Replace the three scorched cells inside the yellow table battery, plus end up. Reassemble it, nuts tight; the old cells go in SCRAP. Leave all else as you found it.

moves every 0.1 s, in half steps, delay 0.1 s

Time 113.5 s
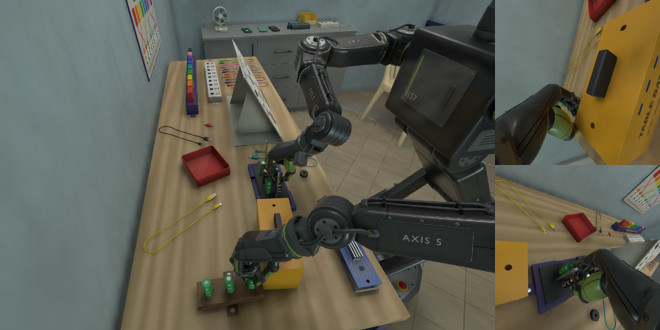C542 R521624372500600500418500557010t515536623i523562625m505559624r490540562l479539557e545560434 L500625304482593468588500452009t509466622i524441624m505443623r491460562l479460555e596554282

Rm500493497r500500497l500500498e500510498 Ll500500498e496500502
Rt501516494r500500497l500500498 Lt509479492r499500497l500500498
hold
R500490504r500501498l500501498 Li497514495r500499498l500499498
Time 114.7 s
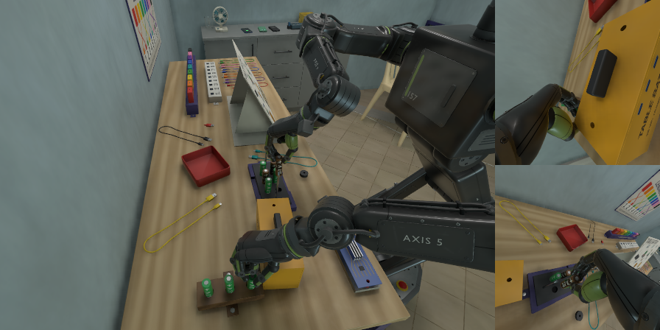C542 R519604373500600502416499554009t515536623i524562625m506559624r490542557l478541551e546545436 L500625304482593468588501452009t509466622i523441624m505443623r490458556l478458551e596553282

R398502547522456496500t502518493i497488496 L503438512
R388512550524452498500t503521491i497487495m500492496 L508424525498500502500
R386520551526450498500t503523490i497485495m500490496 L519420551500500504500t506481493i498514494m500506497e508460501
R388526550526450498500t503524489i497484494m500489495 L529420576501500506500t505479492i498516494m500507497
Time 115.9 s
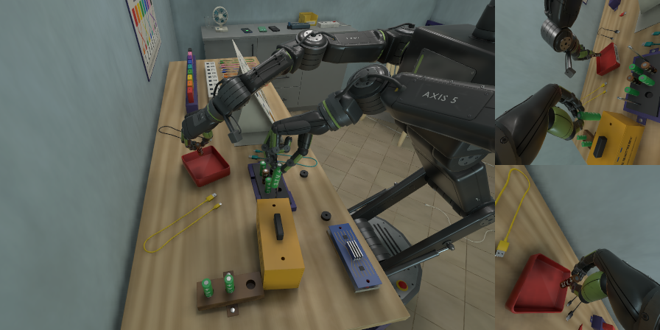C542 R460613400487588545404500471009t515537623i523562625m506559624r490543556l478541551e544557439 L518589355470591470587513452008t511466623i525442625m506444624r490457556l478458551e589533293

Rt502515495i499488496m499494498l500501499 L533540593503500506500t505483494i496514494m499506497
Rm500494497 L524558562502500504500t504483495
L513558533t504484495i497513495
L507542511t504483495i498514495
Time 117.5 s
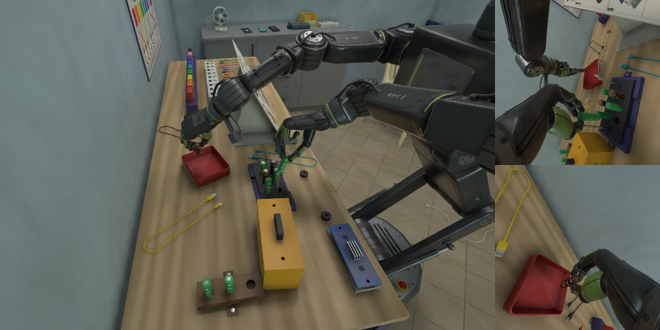C542 R460613399486588544404500471010t515536623i524561625m506559624r490543556l478542550e544558439 L524603373467590471586517452009t510467623i524442625m506444624r490457556l478458551e578540303

Lt505484495
R504496500 L502500502
R499496488t503517494i497488496m500495498 L502512502
R496498478 L502528502t505482494i498514494
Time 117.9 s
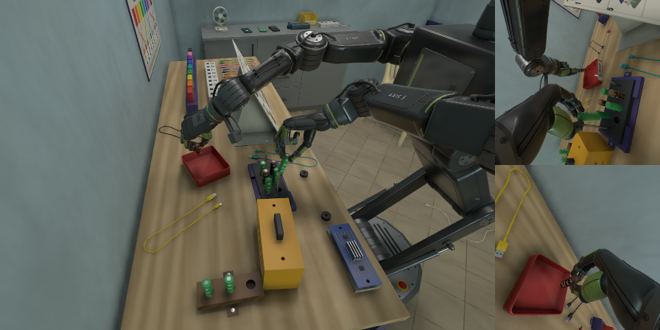C542 R460613399486588545404500471010t515536623i524561625m506559624r490543556l478542550e544558438 L524603373467590471586517452009t510467623i523442625m506445624r490457556l478458551e578540303

R496510474 L500548500
R494522480 L500556500
R499540490t503518493i498487495 L502546502
R502548500t503516494 L502528502e494516505
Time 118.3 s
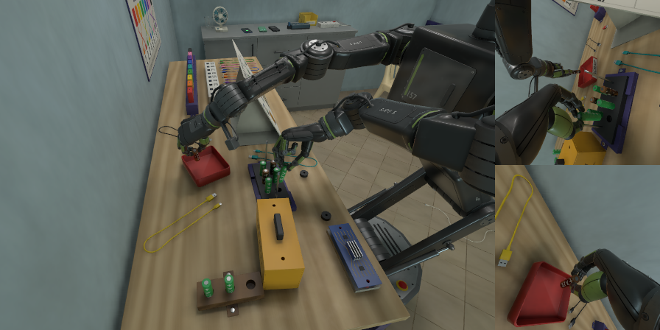C542 R458615394486589545404500471010t515536623i523562625m506559624r490543556l478542550e547562429 L524612373467590471586517452008t510467623i524442625m506444624r490457556l478458551e576546304

R504540504 L502512502t504484495
R505524506
R504506504
hold
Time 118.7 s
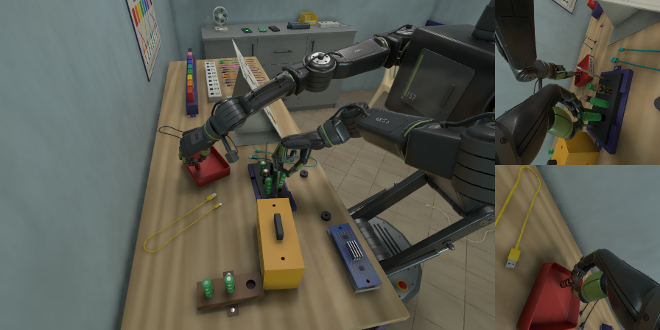C542 R458624394486589544404500471010t516536623i524561625m506559624r490543556l478542550e549568425 L524616373467590471586517452008t510467623i524443625m506444624r490457556l478458551e575548304

Lt505485496
hold
hold
hold
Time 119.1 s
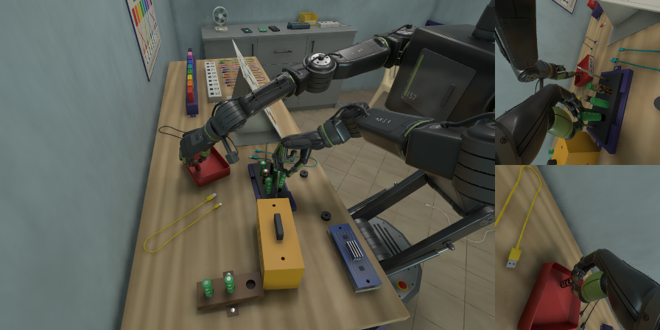C542 R458624394486588544404500471010t516536623i524561625m506559624r490543556l478542550e549568425 L524616373467590471586517452009t510467623i524443625m506444624r490457556l478458551e575548304

hold
Lt506486496i497512495m500504498
R507496505
hold
Lt505486496
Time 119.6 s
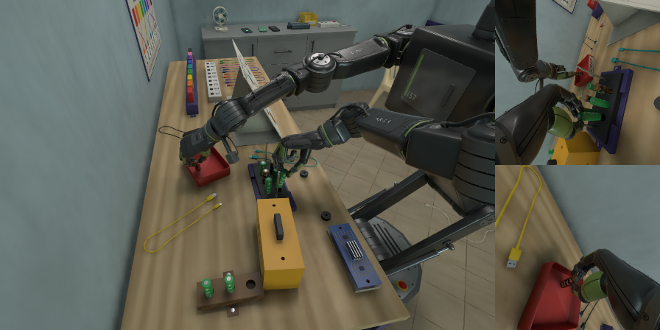C542 R458624394486588545404500471010t516536623i524561625m506559624r490543556l478542550e548568427 L524616372467590471586517452009t510468624i524443625m506444624r490457556l478458551e575548304

R504498502
hold
hold
hold
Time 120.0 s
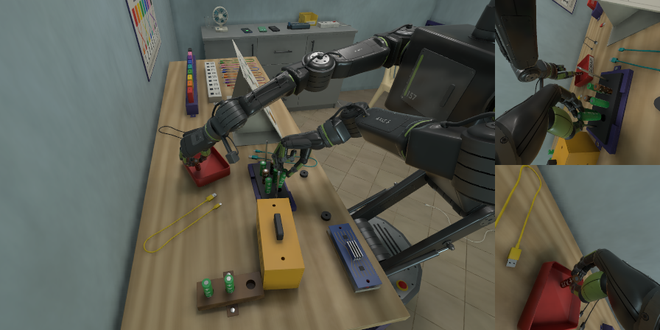C542 R458624394486588544404500471010t516536623i524561625m506559624r490543556l478542550e549568426 L524616373467590471586517452009t510468624i524443625m506445624r490457556l478458551e575548304

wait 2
L498500502502500498500
L498504502
L500506500
L502508500
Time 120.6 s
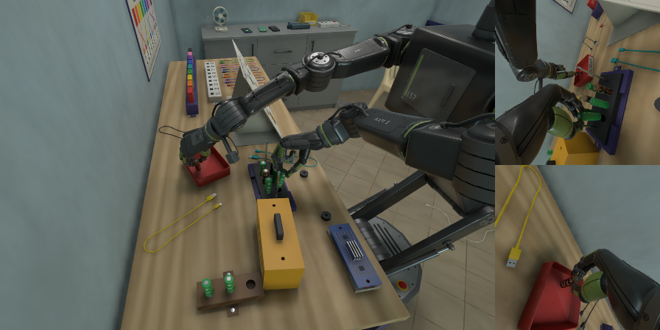C542 R458624394486588544404500471010t516536623i524561625m506559624r490543556l478542550e549568426 L523617373468590472586516452009t510468624i524443625m506445624r490457556l478458551e575549304

L502510502
Rm499496499 L502510502
L502508502
L504504500
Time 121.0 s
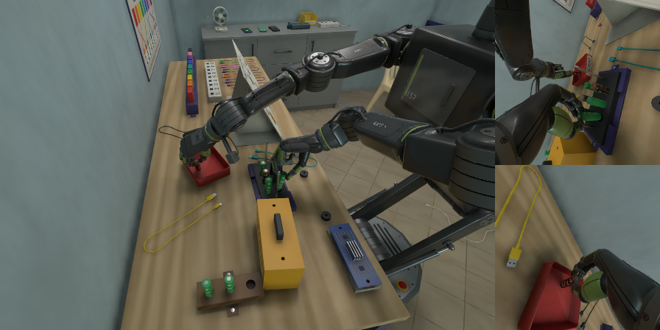C542 R458624394486588544404500471010t516536623i524561625m506559624r490543556l478542550e549568426 L523619373468590472586516452009t510468624i524443625m506445624r490457556l478458551e575551304

L506502499
L502502502499500494500
L496502504497500486500
Rt502517494i498486495 L490500505494500482500
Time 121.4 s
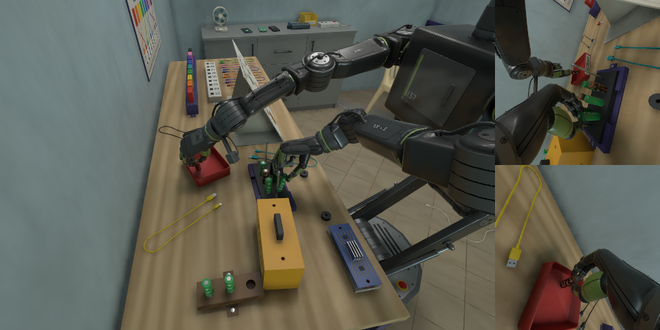C542 R458624394486588544404500471009t516536623i524561625m505559625r490543556l478542550e549568426 L524621372471591472587513453009t510468624i524443625m506445624r490457556l478458551e574551305

L488500505494500482500
Rt503518493m500495498 L488502505494500482500
Rt503520492i497484494m500493497 L492504505497500486500
L498504504e495496511
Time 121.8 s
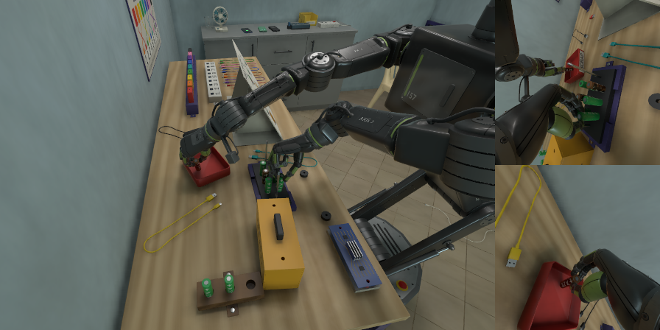C542 R458624394486588544404500471009t515536623i525561625m505559625r490543556l478542550e549568426 L521622373483593468588500452009t510468624i524443625m506445624r490457556l478458551e572548308

L502506502e497500506
L502508500
L502506500
Rt504520493m500494498
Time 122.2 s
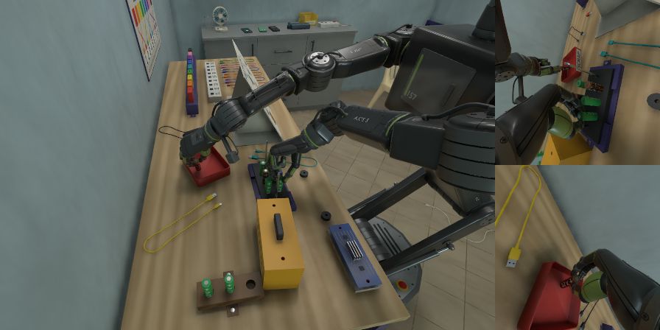C542 R458624394486588544404499471009t515536623i525560625m506558625r490543556l478542550e549568426 L521623373484593468588499452009t510468624i524443625m506445624r490457556l478458551e572548309

L502500502
hold
Rt504517494i496486495m500495498
Rt502508497i498493498m500497499 Lt502493498i498506498m500502499
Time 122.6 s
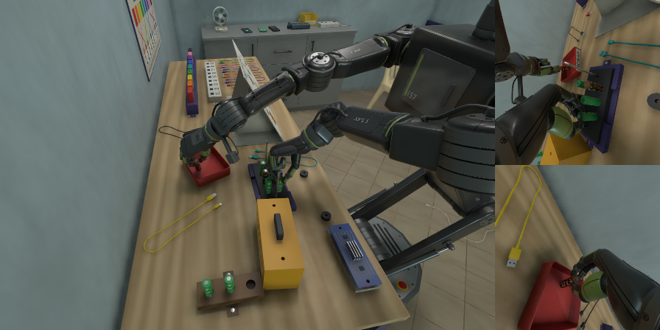C542 R458624394486588544404500471009t515536624i525560625m506558625r490543556l478542550e549568426 L521624373484593468588499452009t510468624i524443625m506445624r490457556l478458551e572548309

Rt499500500i501500500m500501500 Lt500501500i500499500m500499500
Rt500498500i501502500m500503500 Lt500502500i500498500m500498500
Rt500496500i500504500m500505500 Lt501504500i500496500m500496500
Rt500493500i500507500m500508500r500499502l500498502 Li500497500
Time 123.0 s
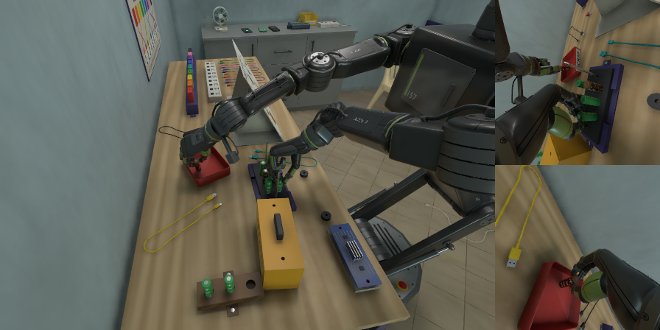C542 R458624394486588544404500471014t515533624i525563625m506561625r490543556l478542550e549568426 L521624373484593468588499452013t509470624i524441625m506443624r490457556l478458551e572548309

Rt500493500i499506500r500497504l500499503
Ri499502500r500498506l501498506 Lt500499500m500499500
Rm501501500l501499503 Lt500499500
Rl501498503
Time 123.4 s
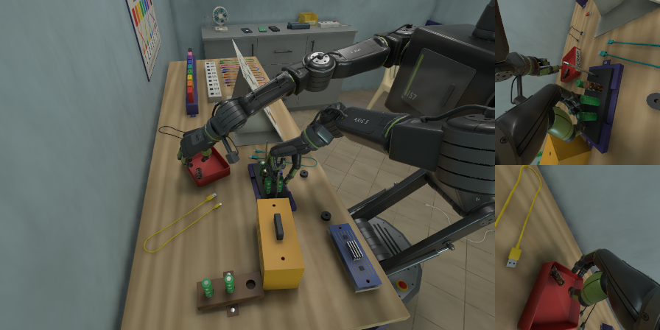C542 R458624394486588544404500471027t515526624i524568625m506568625r490540561l478540555e549568426 L521624373484593468588499452017t510472624i524438625m506440624r490457556l478458551e572549309

Rr500500502l501499503
Rr500500502 L502488502
Rr500500502l500500502 L502474502
Rr500500502 L502452498i500499500m500498500
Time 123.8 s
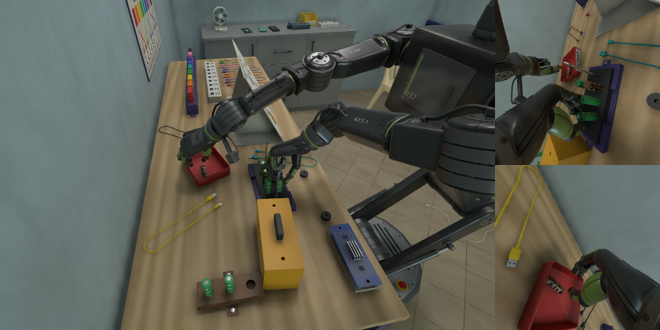C542 R458624394486588544404500471027t515526624i524568625m507568625r490541564l479539558e549568426 L521623373484593468588499452017t510471624i524438625m506440624r490457556l478458551e572548309

Rl500500501 L500426496t502500500i500498500m500497500r500502504l500501504
L492410481502500498500t503500500m500496501l500501503e526448480
Rr500500501 L482404455506500497500t503500500i500498500r500502506l501502505e542450458
L469416426510498495500t502500501l500500503e551470443
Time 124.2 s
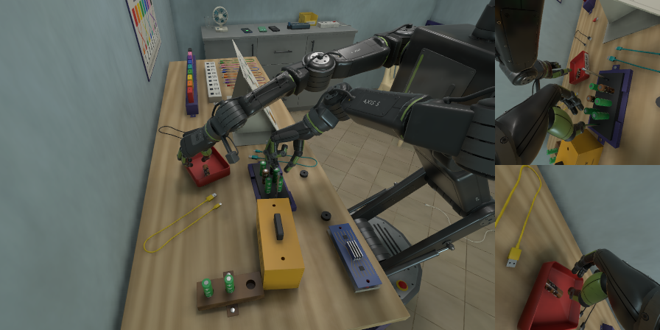C542 R458624394486588544404500471027t515526624i524568625m507568625r490540566l479539559e549568426 L520610371484594468588499452019t512471624i524437625m506437624r490458559l478459553e576540306

L459440405511498493500t502500501r500500504l500500503e551494439
R504498502 L450464392515500493500r500500502l500500503e549512441
L448482388515500493500r500500502l500500502e542520450
R504486504 L449498386513500493500r500500502
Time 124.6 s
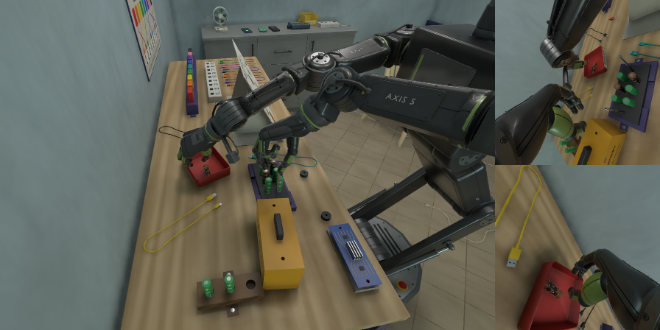C542 R458624394486588544404500471027t515526624i524568625m507568625r490540566l479539559e549568426 L510596350489597479588499453021t515471625i524435625m506436625r490459564l478460558e589538291

R504470504 L449508386513500493500l501500501
R512456503498498498500e487484535 L452518394513498493500r500501501
R526444498494494497500e478480562 L455522402514498495500
R538440497491488495500e479470578 L460526413512500497500l500501501
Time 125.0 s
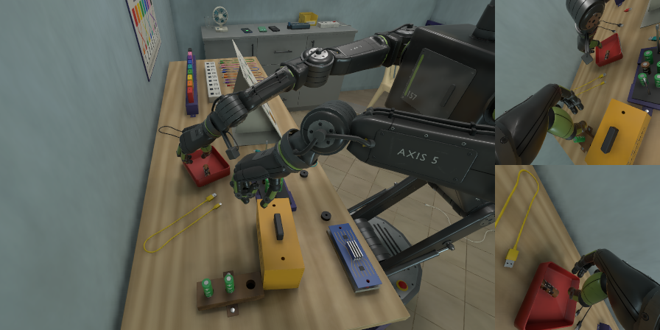C542 R459620393486589544404500470027t515526624i524568625m507568625r490540566l479539560e547565430 L501598328495599488589499454021t515471625i524435625m506436625r490459566l479460559e591544287

R560444493487482491500 L467532423510500497500
R575450487483480490500 L470532430508500495500
R589454484481476488500 L472538438508500495500
R606460478476470484500 L477546448506500497500
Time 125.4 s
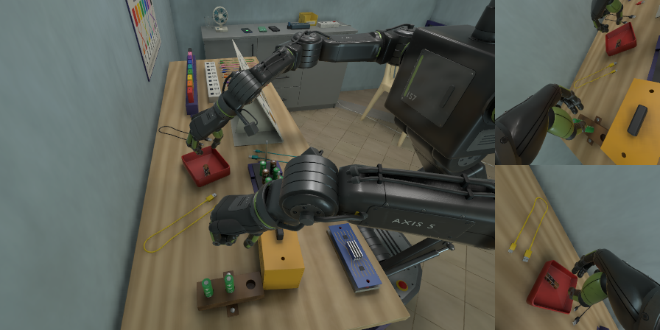C542 R472608390486594532409501457027t515526624i524568625m507568625r490540566l479539560e543558454 L492606309499600497589500454021t515471625i524435625m506436625r490460566l478461560e587555289

R620464475472464480500 L485548463504500500500
R628474474470462479500e507508574 L492536483
R620490475472466480500e510512563 L500520498
R604510478476470484500
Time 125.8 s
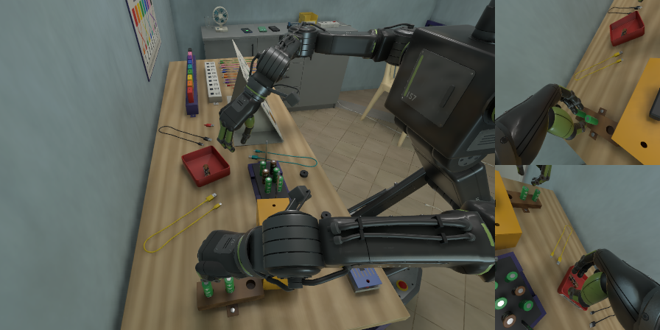C542 R494602385492599513422502438027t515526624i524568625m507568625r490540566l479539560e543558467 L489615303500600500589500454021t515471625i524435625m506436625r490460566l478461560e584560291

R577530485483478486500
R541548492491488491500
R516554497
R504544500
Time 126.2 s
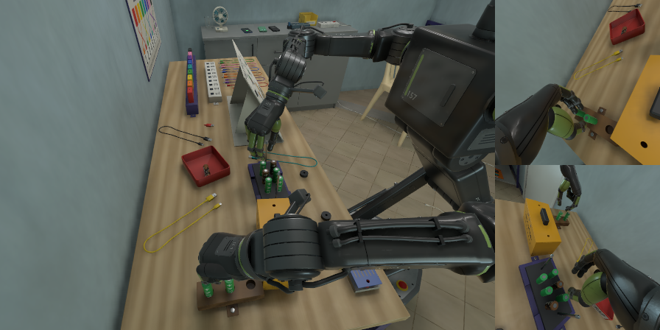C542 R511608381499600500433500426027t515526624i524568625m507568625r490540566l479539560e545564475 L489616303500600500589500454021t515471625i524435625m506436625r490460566l478461560e584561291

R502526502
R502510502
hold
hold
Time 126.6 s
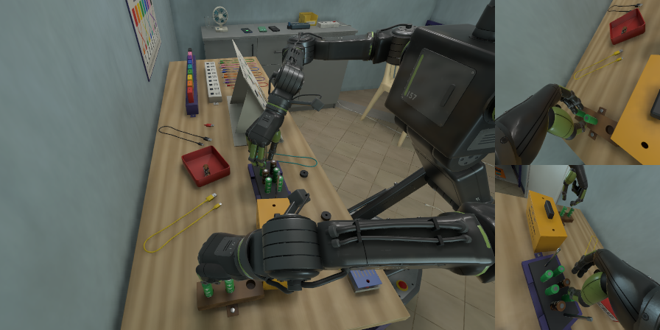C542 R511614381500600500433500426027t515526624i524568625m507568625r490540566l479539560e545567475 L489616303500600500589500454021t515471625i524435625m506436625r490460566l478461560e584561291

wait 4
R500498502
L502496504
R500500502
hold
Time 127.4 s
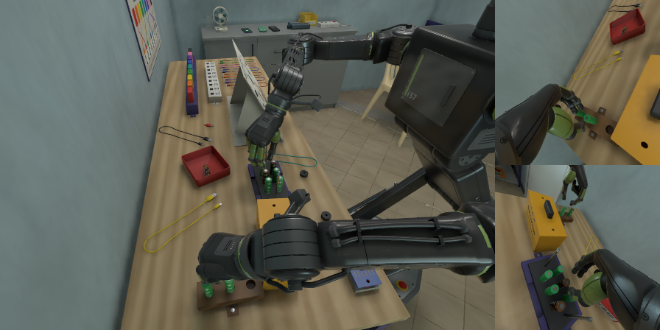C542 R511615381500600500433500426027t515526624i524568625m507568625r490540566l479539560e545568475 L489616303500600500589500454021t515471625i524435625m506436625r490460566l478461560e584561291

hold
R504508500498498500500 L502510502t500503500i499497501m500496501
R508520499 L502524502
R506532499 L502536502500500498500
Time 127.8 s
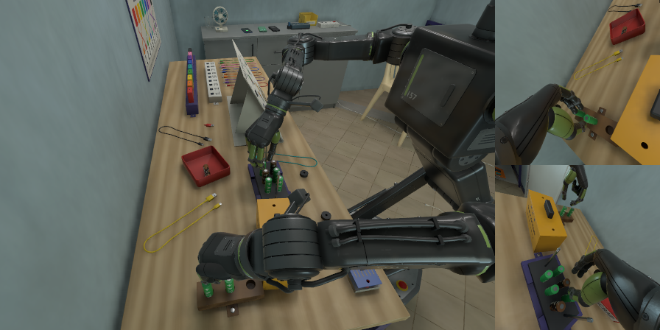C542 R511616380500600500434500425027t515526624i524568625m507568625r490540566l479539560e546569475 L489617303500600500589500454024t515473625i524434625m506433625r490460566l478461560e584562292

R504538500 L500538502i500499500
R502532502 L500530502
R502518502 L502518502
R502506502 L502506502
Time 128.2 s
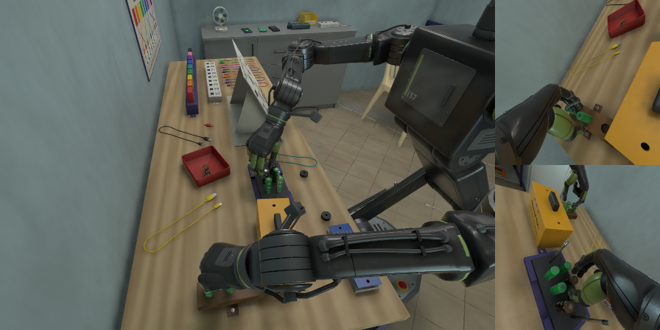C542 R511623380500600499434500425027t515526624i524568625m507568625r490540566l479539560e546573475 L489625303501600500589499454027t515474625i523432626m506432626r490460566l478461560e583566293

L502500502
R502498502
hold
Rt500505500i500495500m500495500
Rt500510500
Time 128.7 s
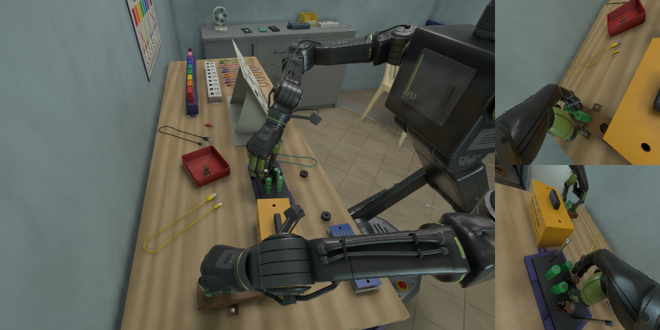C542 R512624380500600499434500425027t515526624i524567625m507568625r490540566l479539560e546573475 L489626303500600500589499454027t515474625i523432626m506432626r490460566l478461560e583566293

Ri500495500m500495500
Rt500503500i500495500m500495500
Rt501499500i500499500m500499500
Rt502510496i499495498m499495497r500500498l500500499
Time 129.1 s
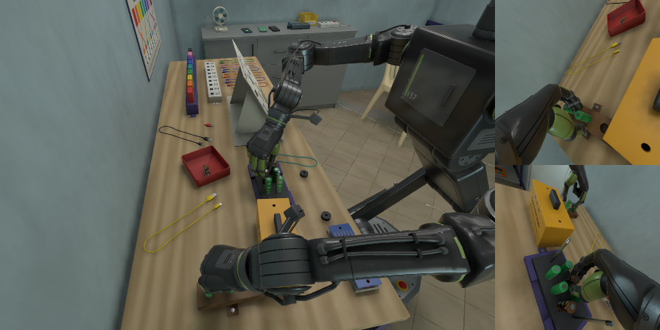C542 R512624380500600499434500425014t515532624i524561626m507561626r490540566l479539560e546573475 L489626303500600500589499454027t515474625i523432626m506432626r490460566l478461560e583566293

Rt503523491i498491496m499491495r500500497l501500497
Rt503529488i497486495m499488494r500500497
Rt503526489r500500497l501501497
Ri497484494m500488495r500500497
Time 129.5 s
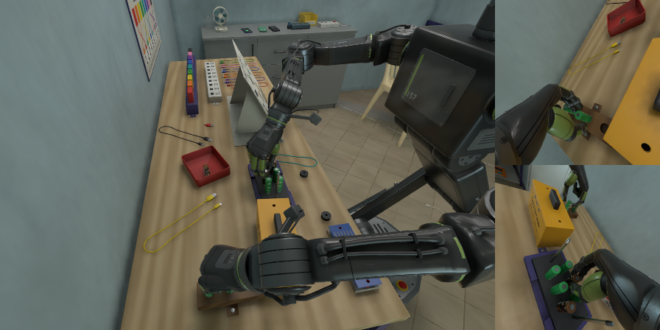C542 R512624380500600499434500425009t515537623i524562625m506560624r490540563l479539557e546573475 L489626303500600500589499454027t515474625i523432626m506432626r490460566l478461560e583566293

Rr500500497l500500498
Rr500500497l500500498
Rt502518493i498487496m500491496l500500498
Rt501515494i498489496m500492497r500501497l500501498
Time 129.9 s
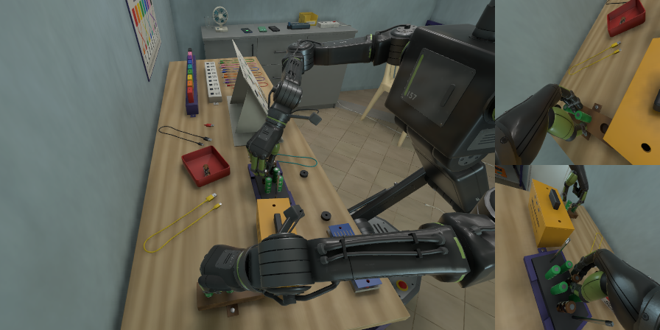C542 R511624380500600499434499425009t515537623i524562625m506560624r490540560l479540554e546573475 L489626303500600500589499454027t515474625i523432626m506432626r490460566l478461560e583566293

R502496502m499493497l500501498
R502484502
R502466502r499501499l500501499
R502440502e494462497
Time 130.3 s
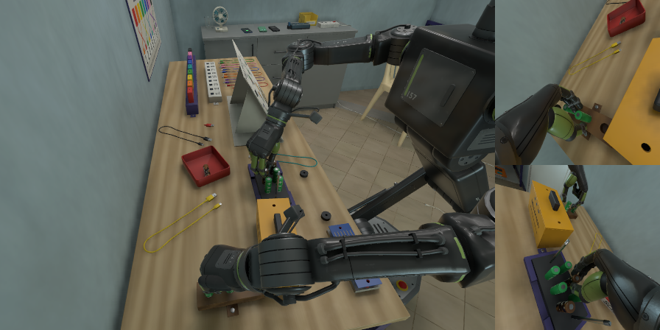C542 R512622380500600499434500425009t514536623i523562625m505559624r490541557l479541552e546573475 L489626303500600500589499454027t515474625i523432626m506432626r490460566l478461560e583566293

R502420502t502517494i499489496r500501499l500501499
R498420502t502518493i499488496m500492496r500501499
R490432505504502502500
R467454511513506509500t503519493i498488496m500491497
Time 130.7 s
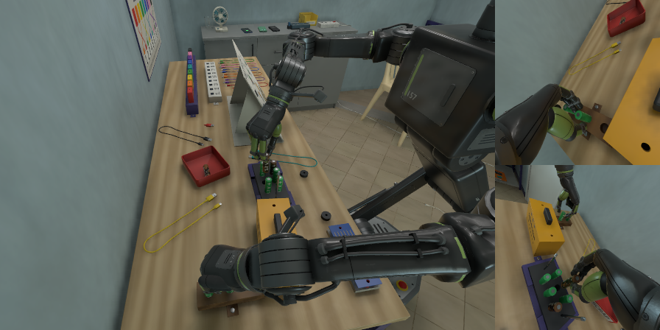C542 R511606380499600501433500426009t514536623i525561625m505559624r490543556l478542551e545563474 L489626303500600500589500454027t515474625i523432626m506432626r490460566l478461560e583566293

R439476518522512516500i497488496
R414500524530518523500
R398516527535522527500t503520492i497487495m500492496
R390528530537524529500t503522491i497485495m500491495e494490432
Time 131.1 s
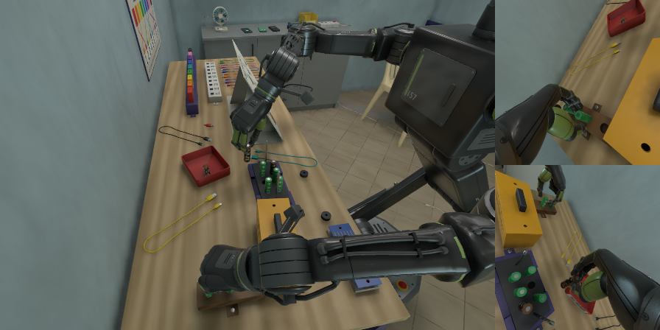C542 R496604385488598518426503433009t514536623i524562625m505558625r490543556l478542551e544558468 L489626303500600500589499454027t515474625i523432626m506432626r490460566l478461560e583566293

R390536532537524531500t503524490i497484494m500490495e497502422 Le494494505
R398536529535522529500e498512416 L504496502
R416534526528518524500
R440526520522512518500t503523491i498485495m500491496
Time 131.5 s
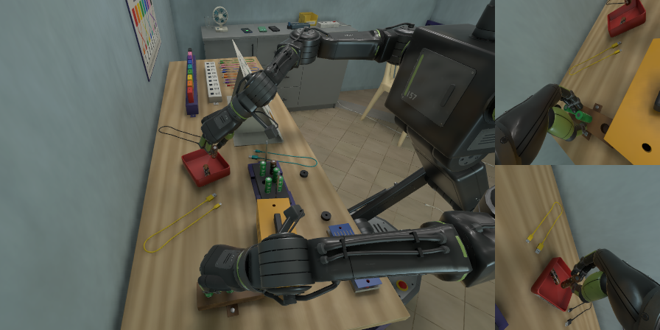C542 R472610391475586545415503447008t514536623i524561625m505558624r490543556l478542551e543558452 L488625302500600500589500454027t515474625i523432626m506432626r490460566l478461560e583565293

R461516514513508513500t503522491
R483508508507504507500t502521492i497486495
R496502504502500504500t502516494i497488495m501493497
Rt502512496i497490496m501496498
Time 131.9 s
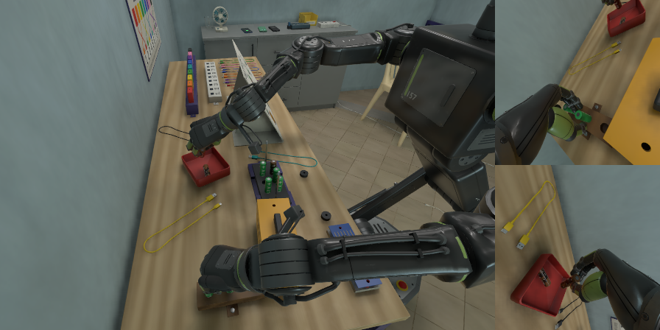C542 R465613394471579554412501452008t514537623i525561626m505558625r490543556l478542551e544561443 L489626302500600500589500454027t515474625i523432626m506432626r490460566l478461560e583565293

Rt502510497i498491497m501497499
hold
hold
R490502505
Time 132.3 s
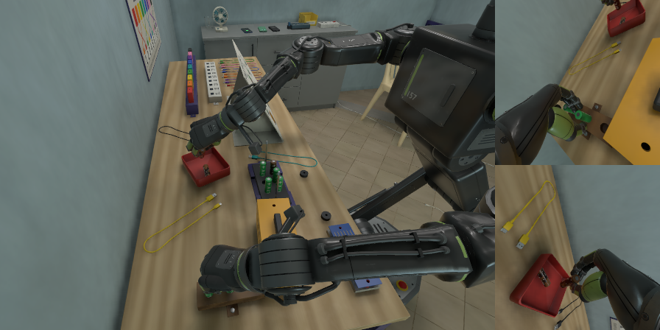C542 R464613394471579554412500452009t514536624i525561625m506559625r490543556l478542551e543562443 L489626302500600500589500454027t515474625i523432626m506432626r490460566l478461560e583565293

R477508508
R470518507
R474530506
R484542505t502514495i497490496m500495497
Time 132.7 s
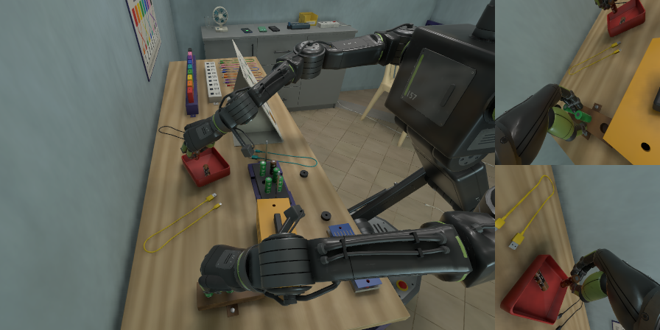C542 R459616394471579554412501452009t514536624i525561625m506559625r490543556l478542551e544564439 L489626302500600500589499454027t515474625i523432626m506432626r490460566l478461560e583565293

R496550504t503516494i497489496m500494497
R502540502500500502500t502511496i497491497m500497498
R504524504t502513496i498490497m500496498
R504510504t502514495m500495498
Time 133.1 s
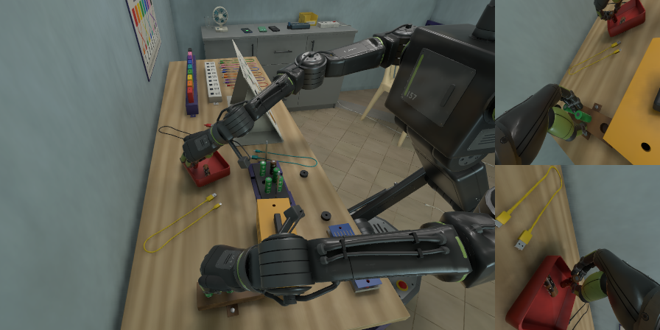C542 R458626395471579554412500452009t514536624i524562625m506559624r490543556l478542551e546571435 L489626302500600500589499454027t515474625i523432626m506432626r490460566l478461560e583565293

Rt502515495i498489496
hold
Ri497489496
Rt502511496i498492497m500496498
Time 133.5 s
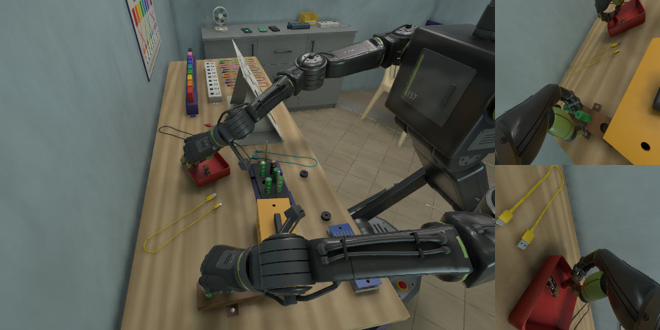C542 R458627395470579554412500452009t514536624i524561625m506559624r490543556l478542551e546571435 L489626302500600500589500454027t515474625i523432626m506432626r490460566l478461560e583565293

Rt501504499i499497499m500499499
Rt500499500i500501500m500501500
Rt500497500i500503500m500503500
Rt500495500i500505500m500505500
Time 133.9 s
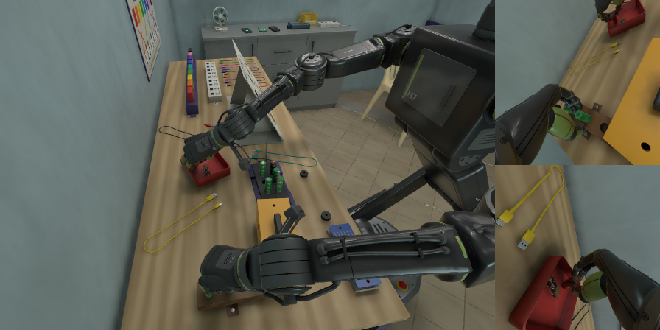C542 R458627395471579554412500452012t514535624i525563625m506560624r490543556l478542551e546571434 L489626302500600500589500454027t515474625i523432626m506432626r490460566l478461560e583565293

Rt501492500i500506500m500508501r500500503l500498504
Ri499503500m500506501r500499504l500499503
Rr500498507l501498506
Rt500498501r500499504l501500503
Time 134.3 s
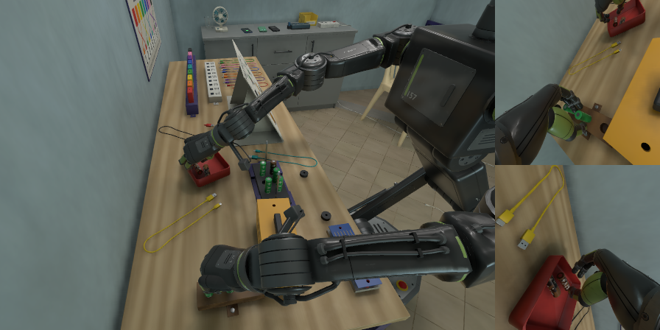C542 R458627395471579554412500452026t515527624i524569625m506568625r490542559l478540554e546571435 L489626302500600500589499454027t515474625i523432626m506432626r490460566l478461560e583565293

Rr500501503l500500503
Rr500500502l500500502
Rr500499503
R502494504
R502482504l500500501
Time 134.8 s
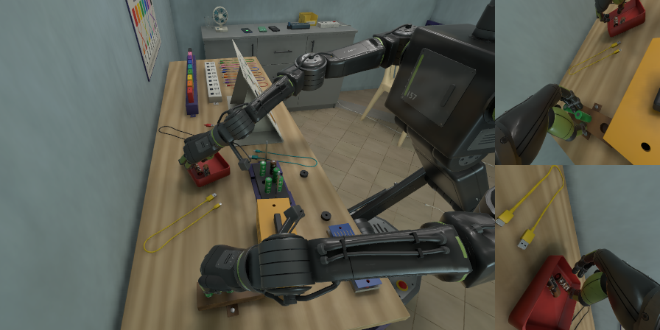C542 R458627395471579554412500452028t515525625i524568625m506568625r490541565l478540558e546571435 L489626302500600500589500454027t515474625i523432626m506432626r490460566l478461560e583565293

R506466501
R516444501498498498500
R530426501496496498500l501499501
R556422501494490497500
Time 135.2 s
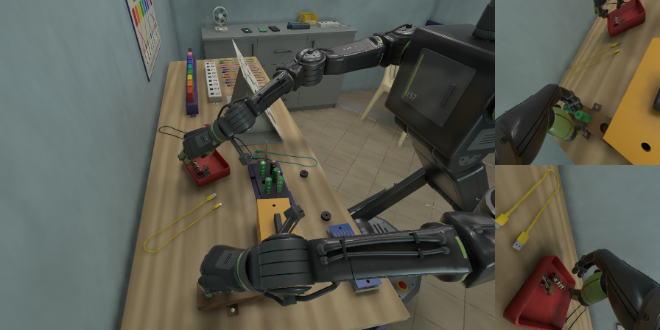C542 R459618394470580553413500451028t515525625i524568625m506568625r490540566l478540559e544565441 L489626302500600500589500454027t515474625i523432626m506432626r490460566l478461560e583565293

R580430499491486493500
R600442497489484491500
R614454494489482489500
R622466495489480489500
